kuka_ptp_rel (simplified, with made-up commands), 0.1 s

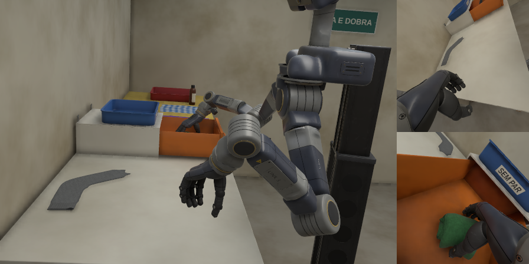R joints 57 54 -31 41 60 -79 -73, 534 -508 839, 0 0 -100, 84 55 0, 92, tips 15 -7 124, 21 101 125, 4 101 125, -13 101 121, -28 99 105. L joints 106 39 -48 109 79 -115 -55, 272 420 971, 0 0 -100, -77 64 0, 46, tips 15 -16 124, 21 -77 125, 4 -77 125, -12 -78 121, -28 -80 109. Torso joints 592. Base. Camera 147 1213 1374, 19 -95 -27, -97 -21 7

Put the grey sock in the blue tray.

R: PTP_REL {A1 -0.02, A2 0.08, A3 0.02, A4 0.20, A5 -0.03, A6 -0.16, A7 0.23}
L: GRIP(46.3)
